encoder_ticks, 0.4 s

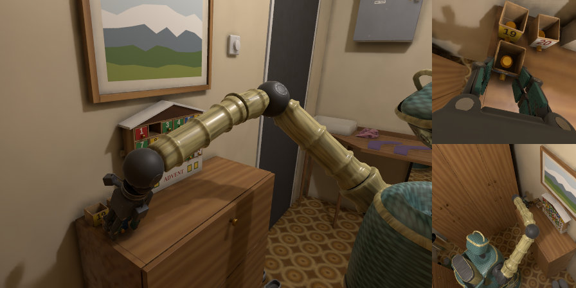R joints 131 5 63 88 -78 -75 96, 787 152 36, 47 -18 -87, -34 -94 1, 49. Torso joints 388. Camera 368 634 468, 30 -90 -32, -94 -33 3
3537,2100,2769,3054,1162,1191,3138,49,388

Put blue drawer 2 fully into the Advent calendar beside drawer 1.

3577,2137,2785,3066,1174,1156,3113,37,387
